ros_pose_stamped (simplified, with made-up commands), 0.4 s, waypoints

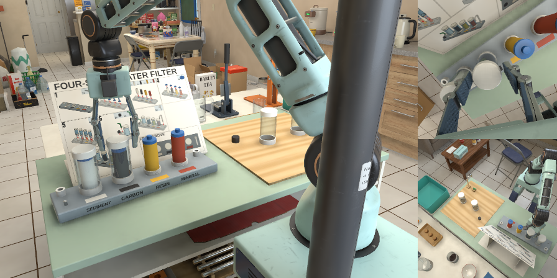R 507 253 146, 0 0 -100, -25 -97 0, 68. Base. Camera -300 415 483, 81 -43 -39, -47 -88 -2
pose: {position: {x: 0.5068, y: 0.2529, z: 0.1461}, orientation: {x: -0.992, y: 0.127, z: -0.001, w: 0.001}}
gripper: {position: 0.0678}
base: {forward: 0.0000, left: 0.0000, turn_left: 0.000}

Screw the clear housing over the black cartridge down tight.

pose: {position: {x: 0.5066, y: 0.2539, z: 0.1462}, orientation: {x: -0.998, y: 0.068, z: -0.001, w: 0.001}}
gripper: {position: 0.0469}
base: {forward: 0.0000, left: 0.0001, turn_left: 0.000}
